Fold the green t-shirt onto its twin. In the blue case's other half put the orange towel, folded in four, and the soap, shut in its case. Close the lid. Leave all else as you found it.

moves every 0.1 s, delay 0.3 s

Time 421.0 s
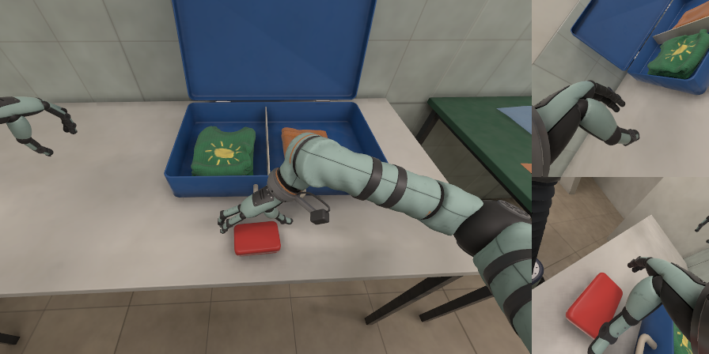C548 R491609311500600500401500488081t512469590i518609591m504610592e581578293 L397572337502598517472517406044t512489604i518433605m503432605e364535238 E497536

R500506498i500496504
R500509498i501500500m500499500
R501509499500500501500t500502501i500497502m500498501
R501506499t500499499i500499501m500499501
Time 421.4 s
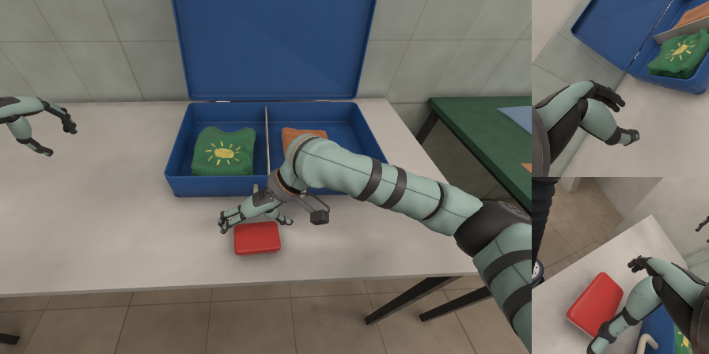C548 R491610311500600500401500488081t513472593i517606593m504606595e581580293 L397572337502598517472517406044t512489604i518433605m503432605e364535238 E497536

R501503499t500500499i500498501m500499500
R501501499t500505503i500495503m500497502
Rt500501501i500500499m500501500
Rt500501501i500501499m500501500
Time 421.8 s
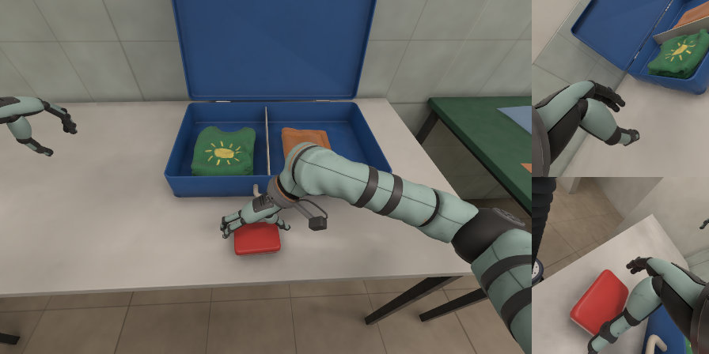C548 R491614311500600500401500488081t513473593i518604595m504604596e581582291 L397572337502598517472517406044t512489604i518433605m503432605e364535238 E497536

hold
hold
hold
hold
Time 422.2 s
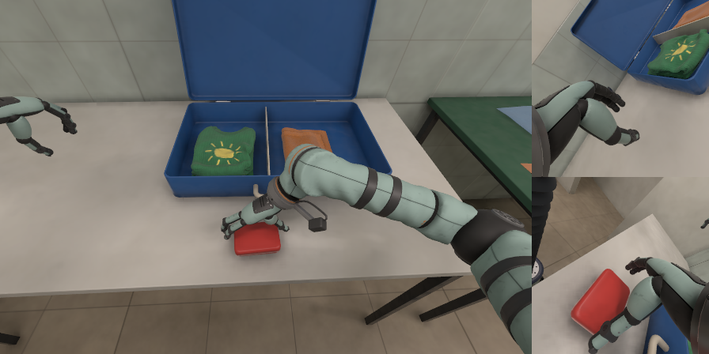C548 R491615311500600500401500488081t513475594i518604594m504605596e581582291 L397572337502598517472517406044t512489604i518433605m503432605e364535238 E497536

hold
R500502500t500501500i500501499m500499500
R500506500t500504502i500499501m500498501
R501510499t500501501i500499501m500499501
R501511499t500501501i500500501
R501509499t500504502i500497501m500498500
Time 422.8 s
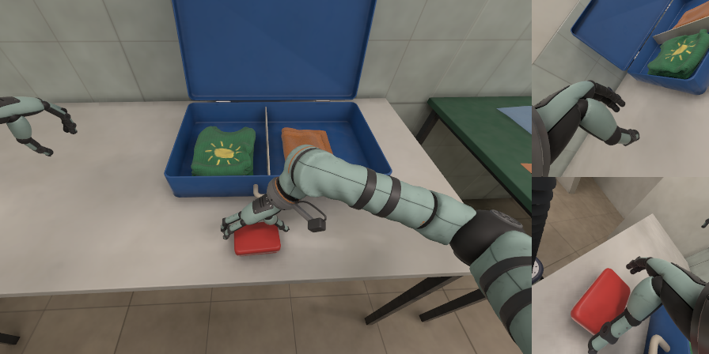C548 R491616311500600500401500488081t513475595i518604594m504604596e581583291 L397572337502598517472517406044t512489604i518433605m503432605e364535238 E497536

R501506499t500509504i500494502m500496501
R501502500t500498499i500499500m500501500
Ri500502500m500502500e497504498
R500499499t500493496
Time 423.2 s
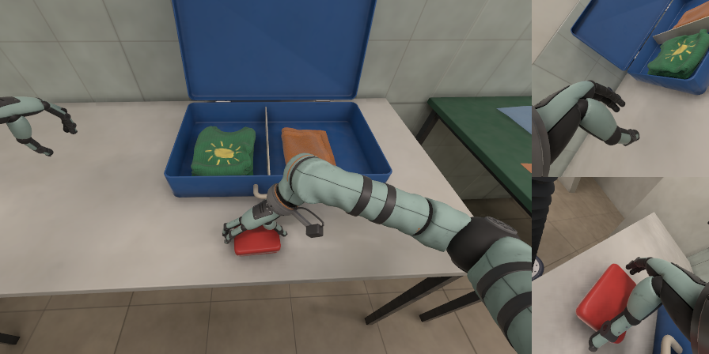C548 R491621311500600500401500488081t513481598i518600596m504601597e581586290 L397572337502598517472517406044t512489604i518433605m503432605e364535238 E497536

Rt500497498
Rt500502501i500498501m500497502
Rt500502501i500498501m500499500
Rt500505503i500496502m500498501
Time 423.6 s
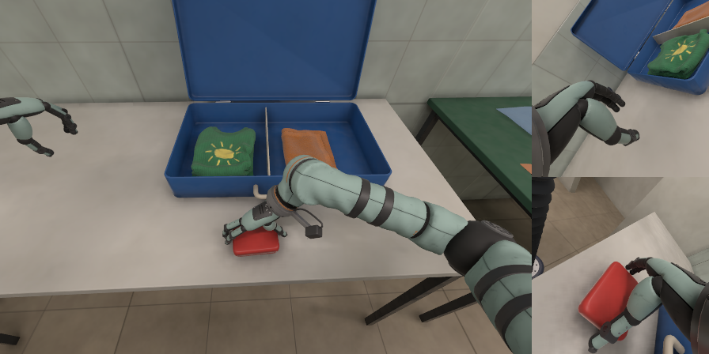C548 R490621312500600500401500488081t513476595i518602596m504602597e580587289 L397573337502598517472517406044t512489604i518433605m503432605e364535238 E497536

Rt500502502m500498502
Rt500501500i500499500m500499500
Rt500505502i500496502m500497501
Rt500500501i500500501m500499501
Rt500502501i500499500m500498501
Rt500505502i500497501m500497501
Rt500513504i500492503m500494502
Rt500513504i500492503
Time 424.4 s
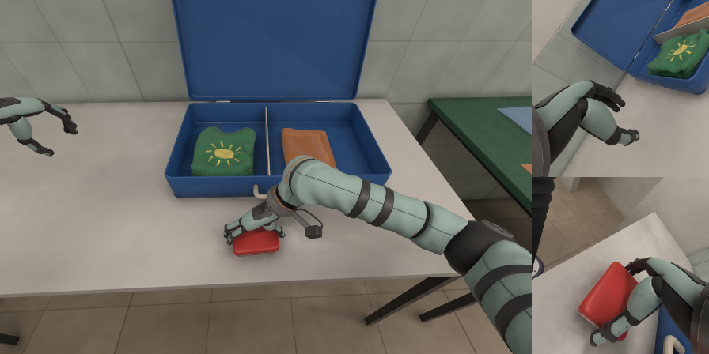C548 R490621312500600500401500488081t513481598i518599598m504600599e580587289 L397572337502598517472517406044t512489604i518433605m503432605e364535238 E497536

Ri500493503m500496502
Ri500493503m500496501
R501499499t500509503i500492503
Rt500509503m500495501
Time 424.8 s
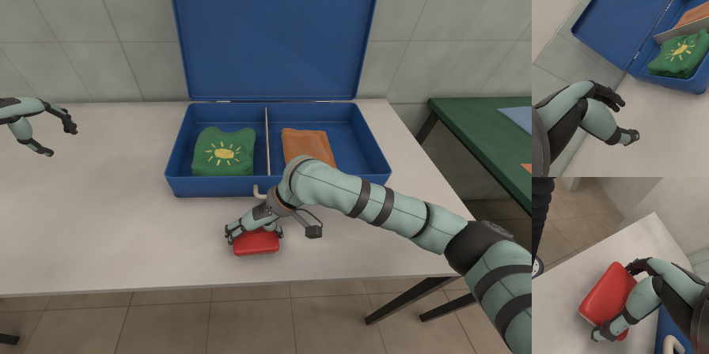C548 R490621312500600500401500488081t513485600i518596599m504596600e580587289 L397572337502598517472517406044t512489604i518433605m503432605e364535238 E497536

Rt500510504i499491504m500495502
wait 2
R501497499
R501495499
R501492499t501512503i500492503
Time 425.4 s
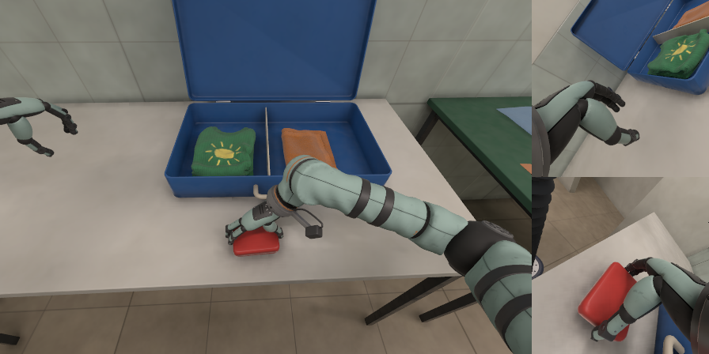C548 R490621312499600500401499488081t512484600i517596600m504596601e580587289 L397572337502598517472517406044t512489604i518433605m503432605e364535238 E497536

R501490499
R501491499
R501493499
hold
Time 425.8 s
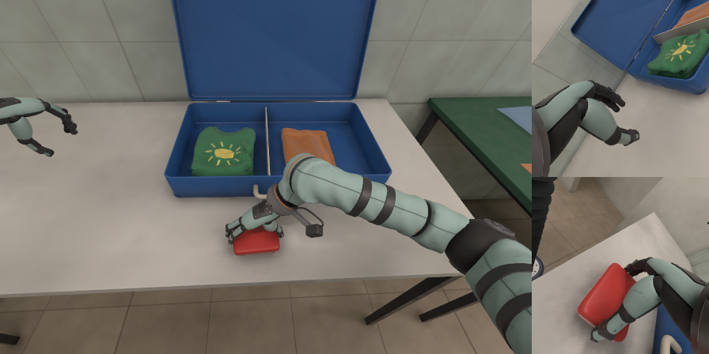C548 R491619311500600500401500488081t513485600i517596600m504595602e581585290 L397572337502598517472517406044t512489604i518433605m503432605e364535238 E497536

hold
hold
R502493499
R503487500500502500500
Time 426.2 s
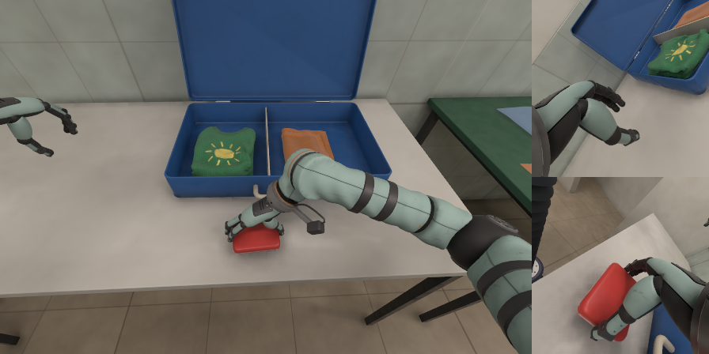C548 R491618311500600500401500488081t513485600i518596600m504595602e581585290 L397572337502598517472517406044t512489604i518433605m503432605e364535238 E497536

R504483500500503500500
R505481500500504500500
R506480501500505500500
R507480502500506500500
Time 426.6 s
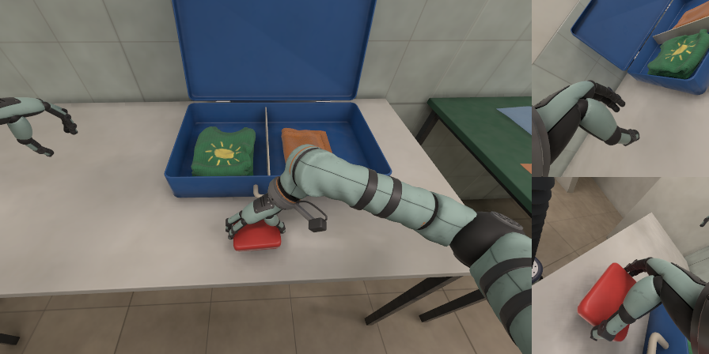C548 R491613312500600500400500490081t513485600i518596600m504595602e582582291 L397572337502598517472517406044t512489604i518433605m503432605e364535238 E497536

R508481502500506500500
R509483502500507500500
R510485502500507500500
R511486503500508500500
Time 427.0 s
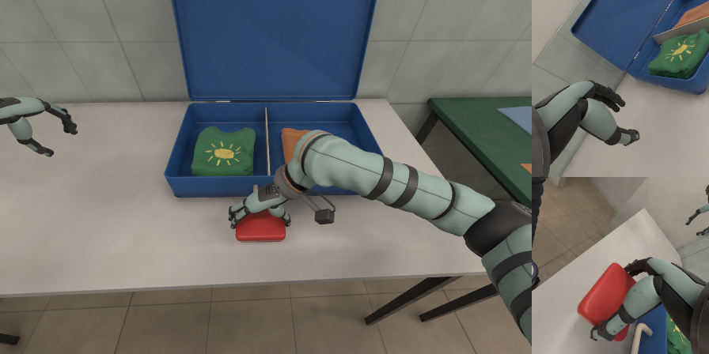C548 R495604313500600500400500501081t513485600i518596600m504595602e585576292 L397572337502598517472517406044t512489604i518433605m503432605e364535238 E497536

R513487505500509500500
R516488507500510500500t499512503
R518488509500511500500
R519488509500511500500
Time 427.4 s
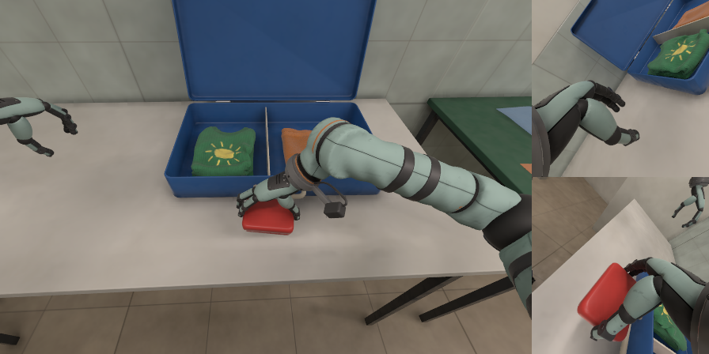C548 R500599315500600500401500514081t513485600i518596600m504595602e590572292 L397572337502598517472517406044t512489604i518433605m503432605e364535238 E497536

R521488510500512500500
R522489511500513500500
R522490512500513500500
R522491513500513500500e512495492
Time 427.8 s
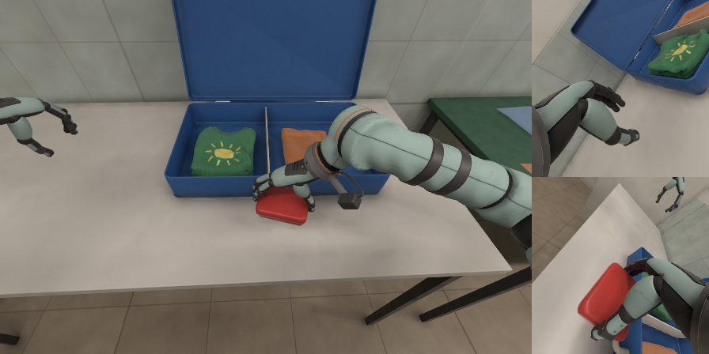C548 R507595319500600500404500529081t513485601i518596600m504596602e597567289 L397572337502598517472517406044t512489604i518433605m503432605e364535238 E497536

R522492513500514500500
R522494514500514500500
R522495514500513500500
R521496514500512500500
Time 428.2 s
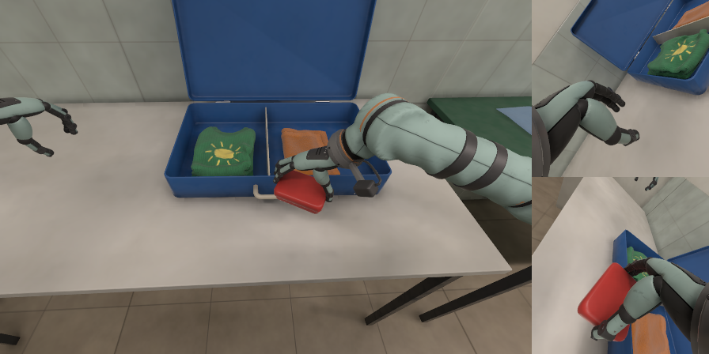C548 R517592326500600500413500549081t513485601i518596600m504596602e602564285 L397572337502598517472517406044t512489604i518433605m503432605e364535238 E497536

R521497515500512500500
R521498516501513499500
R521499517501513499500
R523499519500513500500
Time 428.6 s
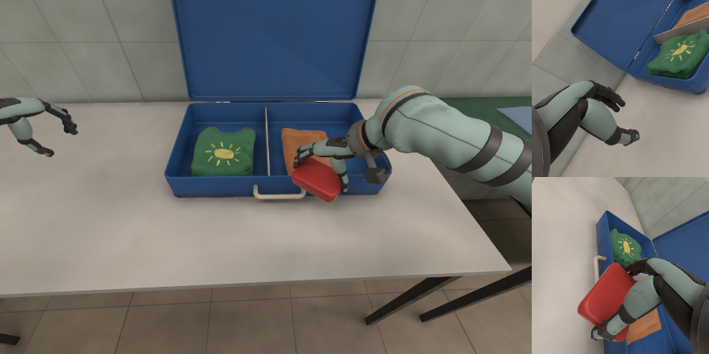C548 R527591334499600499426500567081t513485601i518596600m504596602e607561282 L397573337502598517472517406044t512489604i518433605m503432605e364535238 E497536

R523499521500513500500
R523499522500513500500
R523499523500513500500
R523499523501513499500
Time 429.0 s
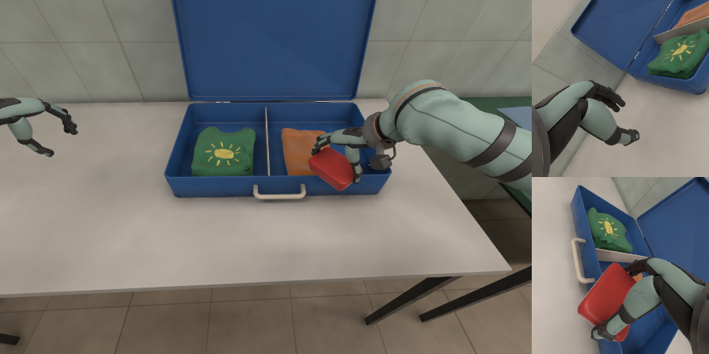C548 R536591342499600499438500579081t513485601i518596600m504596602e609560280 L397572337502598517472517406044t512489604i518433605m503432605e364535238 E497536

R522499523501513499500
R520499523501513500500
R518499522500512500500
R517499521500511500500
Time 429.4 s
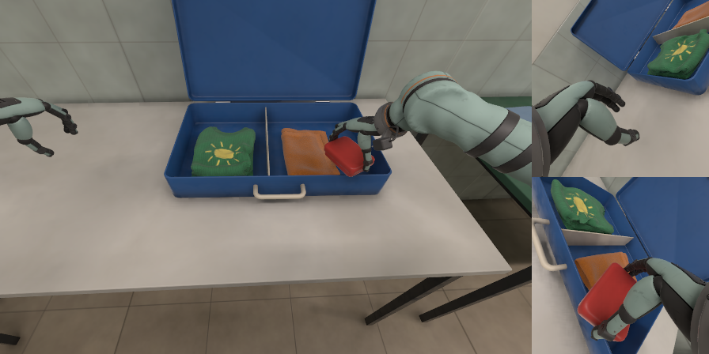C548 R546591353500600499456500590081t513485601i518596600m504596602e608559280 L397572337502598517472517406044t512489604i518433605m503432605e364535238 E497536

R514499520501510500500
R512500519501510499500
R510501518501509499500
R508502518501509500500
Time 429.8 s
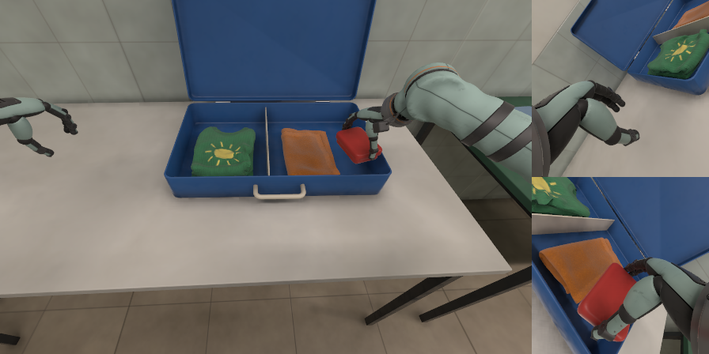C548 R553592363499600499472500596081t513486601i518596600m504596602e606559283 L397572337502598517472517406044t512489604i518433605m503432605e364535238 E497536

R507505518500509500500
R507507519500508500500
R506507517501507500500
R505507514501507499500
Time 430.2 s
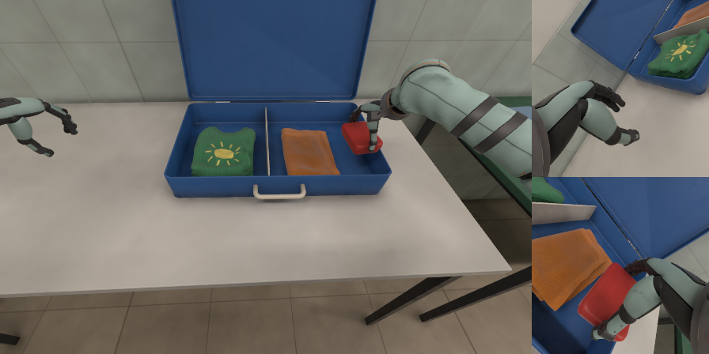C548 R557594373499600499488501599081t513486601i518596600m504596602e601560287 L397572337502598517472517406044t512489604i518433605m503432605e364535238 E497536

R504505510501505499500
R502502506501503500500
R501500503
hold
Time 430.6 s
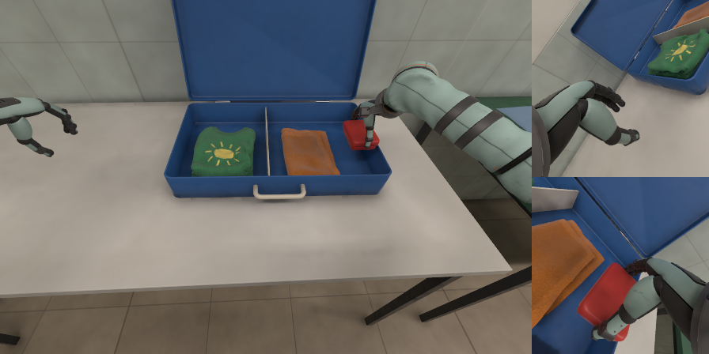C548 R559598379500600499496501600081t513486601i518596600m504596602e596561290 L397572337502598517472517406044t512489604i518433605m503432605e364535238 E497536

hold
hold
R501498498
R501499498
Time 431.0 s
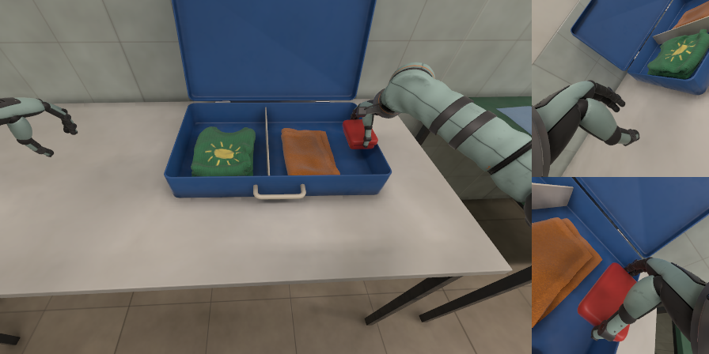C548 R559598380500600500497500600081t513486601i518596600m504596602e595562291 L397572337502598517472517406044t512489604i518433605m503432605e364535238 E497536

R501506499
R502513499
R502517499
R502519499
R502517499
R501515498
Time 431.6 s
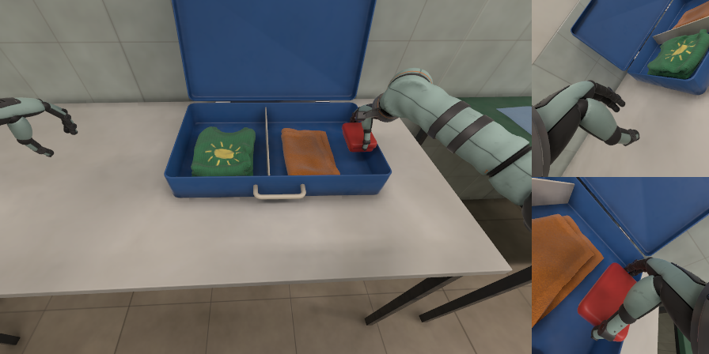C548 R560603380500600500497500600081t513486601i518596600m504596602e595565290 L397572337502598517472517406044t512489604i518433605m503432605e364535238 E497536

R500515498
R500514499
R501512499
R500510498
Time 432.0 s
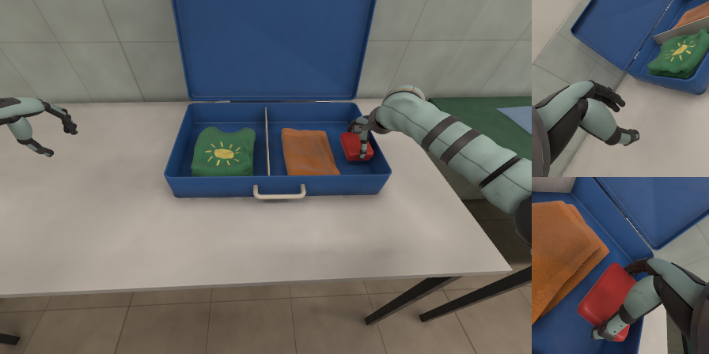C548 R560611380500600500497500600081t513486601i518596600m504596602e595568290 L397572337502598517472517406044t512489604i518433605m503432605e364535238 E497536

R500508498
R500505499
R500504499
R500504499
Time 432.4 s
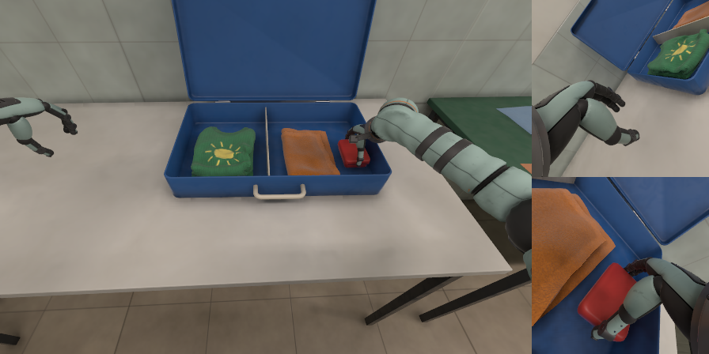C548 R560617380500600500497500600081t513486601i518596600m504596602e594571289 L397572337502598517472517406044t512489604i518433605m503432605e364535238 E497536

R501503499
R501502498
hold
hold
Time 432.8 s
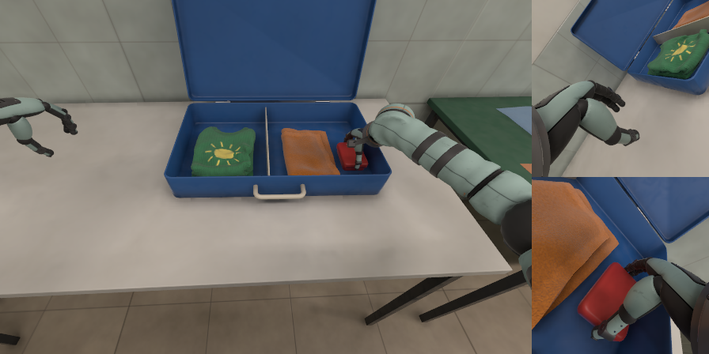C548 R560620380500600500497500600081t513486601i518596600m504596601e594572289 L397572337502598517472517406044t512489604i518433605m503432605e364535238 E497536

hold
Rt499508502i500492503m500496501
Rt500503501i500497501m500499500 L501498499
R501501499t500499500i500501500m500501500
Rt500499499i500501499m500501499
Rt499498499i500502499m500502499
Rt500498499i500502498m500503498
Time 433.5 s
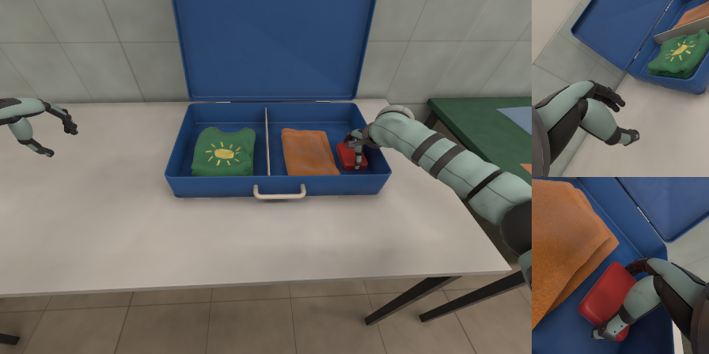C548 R560620380500600500497500600081t513484600i518598599m504597601e594572289 L397573337502598517472517406044t512489604i518433605m503432605e364535238 E497536

Rt502494497i500506496m500506496
Rt502488492i500509493m500509494
Rt499490492i500506495
Rt498494494m500505496
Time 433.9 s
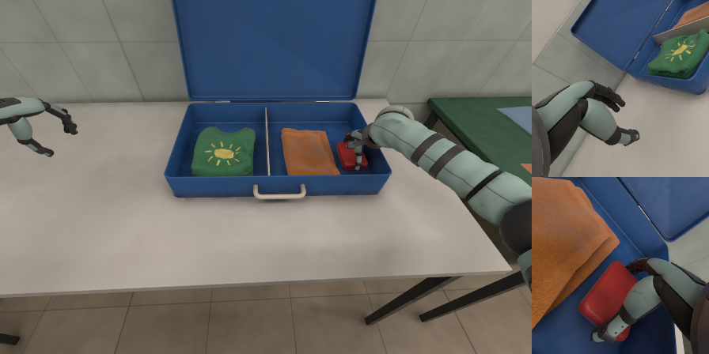C548 R560621380500600500497500600081t514480598i518602596m504601598e593572289 L397572337502598517472517406044t512489604i518433605m503432605e364535238 E497536

Rt499498498
hold
hold
hold
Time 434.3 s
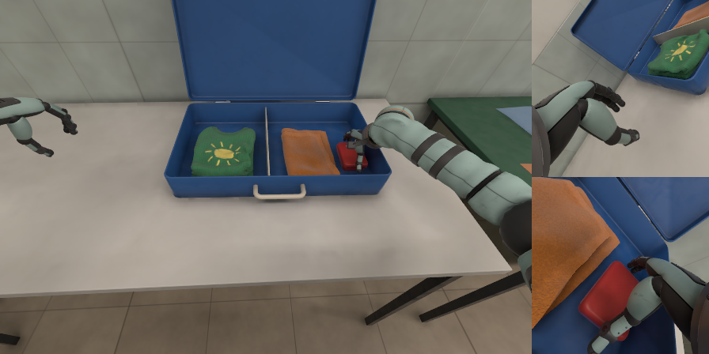C548 R560621380500600500497500600081t513472592i518607592m504608593e594572289 L397572337502598517472517406044t512489604i518433605m503432605e364535238 E497536

hold
R500498499
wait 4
R501492498
R501485498
R500480499
R500477499
R500471498
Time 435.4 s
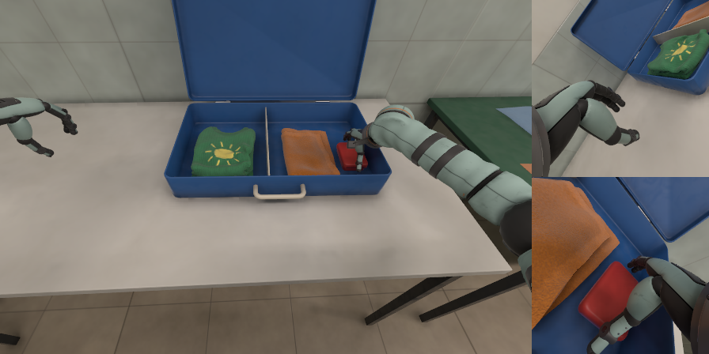C548 R560618380500600500497500600081t513471592i518607592m504608593e594571289 L397572337502598517472517406044t512489604i518433605m503432605e364535238 E497536

R501467497
R500465496
R500464495
R500465492501499500500
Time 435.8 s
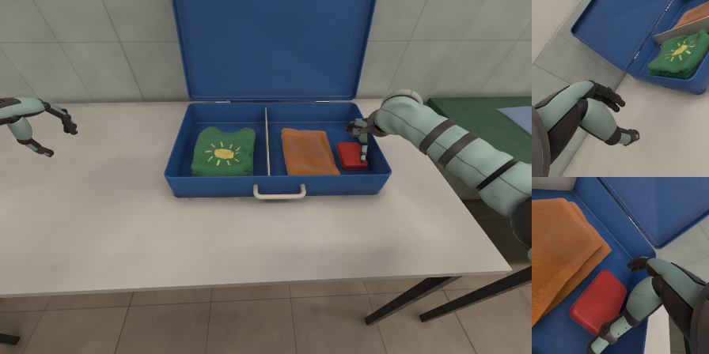C548 R560606379500600500497500600081t513471592i518607592m504608593e596566290 L397572337502598517472517406044t512489604i518433605m503432605e364535238 E497536

R501466488504497500500
R500466483506495500500
R499467480508493500500
R499470479509492500500
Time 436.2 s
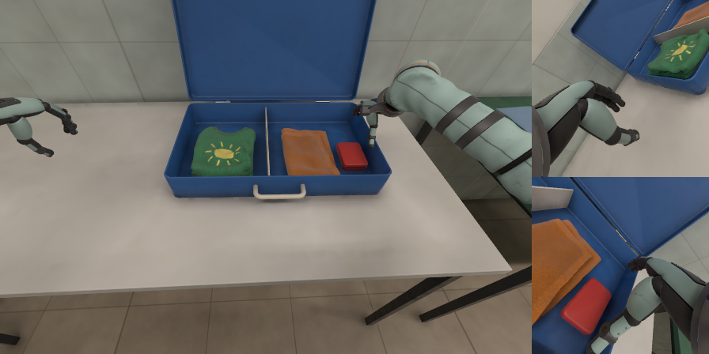C548 R560593377500600502496498600081t513471592i518607592m504608593e600560288 L397572337502598517472517406044t512489604i518433605m503432605e364535238 E497536

R500474480509492500500
R500480485507494500500
R500487490504496500500
R500494494
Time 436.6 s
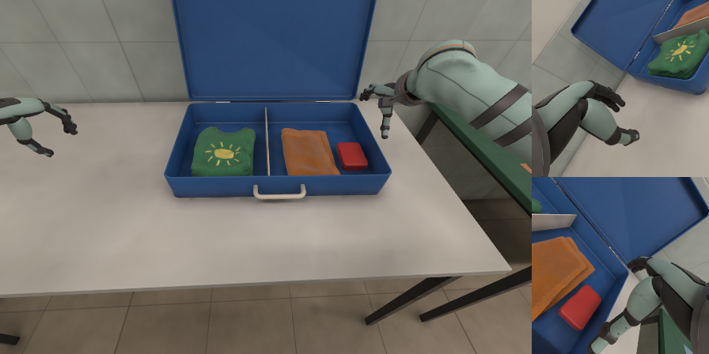C548 R560579369500599515485485598081t513471592i518607592m504608593e609556281 L397572337502598517472517406044t512489604i518433605m503432605e364535238 E497536

hold
hold
hold
Rt500502501i500498502m500499501
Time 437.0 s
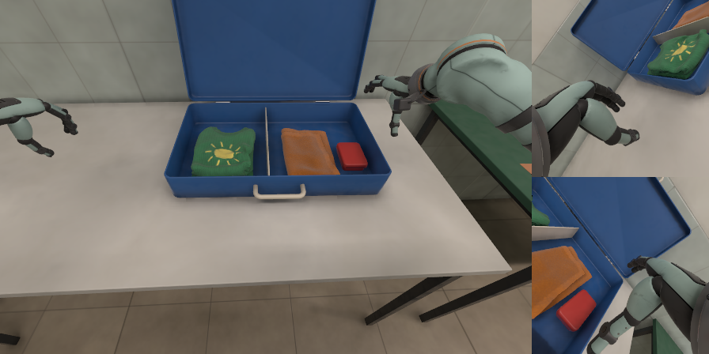C548 R560575366499598520480480596081t513471592i518607592m504608593e611555279 L397572337502598517472517406044t512489604i518433605m503432605e364535238 E497536

Rt501507506i500493507m500495505
Rt501512509i500487510m500491507
Rt499516510i500486509m500488509
Rt500513507i500487507m500486508
hold
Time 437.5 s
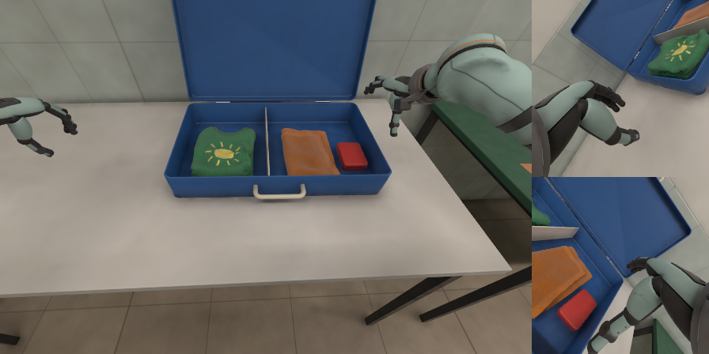C548 R560575366499598520480480596081t514477597i518602597m504604597e611554279 L397572337502598517472517406044t512489604i518433605m503432605e364535238 E497536

Rt500503501
hold
Rt499500500
B500498505
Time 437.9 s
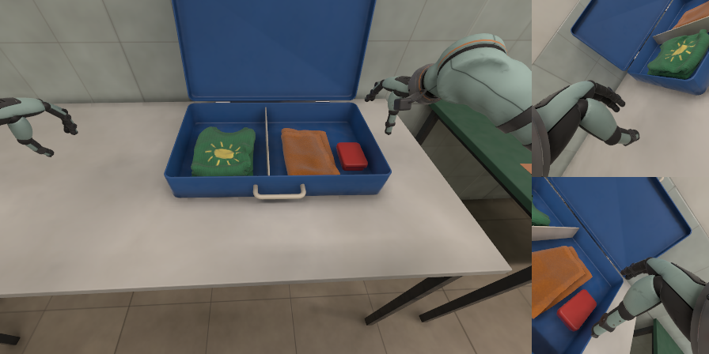C548 R560575366499598520480480596081t513489603i518589604m504591605e611554279 L397572337502598517472517406044t512489604i518433605m503432605e364535238 E497536

B500493515
R501498499 B499488526
B499484535
B499480544
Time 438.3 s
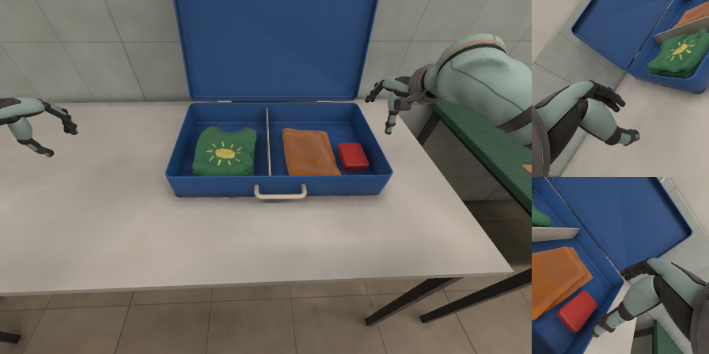C548 R560575366499598520480480596081t513489603i518589604m504590605e611555279 L397573337502598517472517406044t512489604i518433605m503432605e364535238 E497536

B499476553
B499473560
B499470566
B499467571
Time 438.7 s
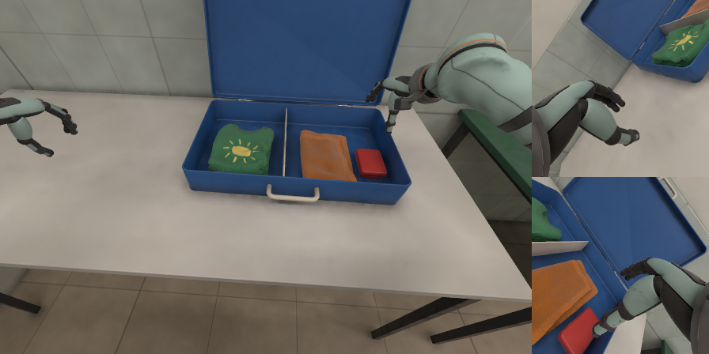C548 R560574366499598520480480596081t513489603i518589604m504590605e611554279 L397572337502598517472517406044t512489604i518433605m503432605e364535238 E497536

B499466575
B500466577
B500465577
B499465576
